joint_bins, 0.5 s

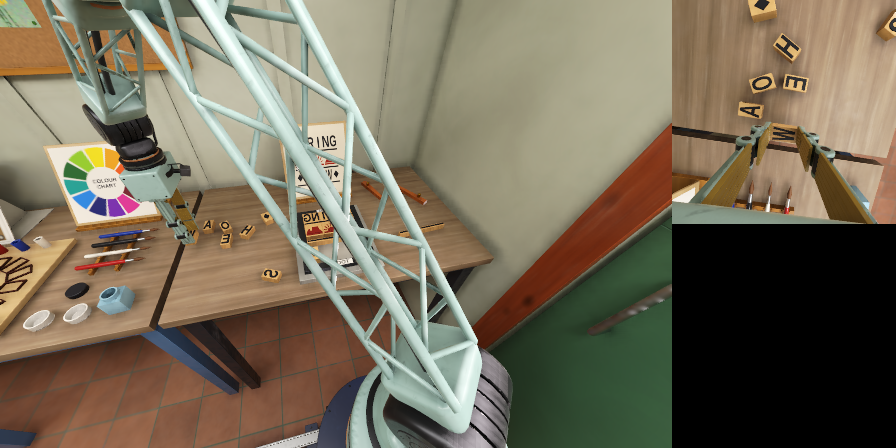R joints -25 34 99 0 48 -49, 736 328 73, 0 0 -100, -96 27 0, 49. Torso joints 9. Base. Head -29 43. Camera 53 170 584, 64 -36 -68, -49 -87 0

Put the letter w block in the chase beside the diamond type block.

141 101 163 128 121 115 59 128 128 128 128 128 128
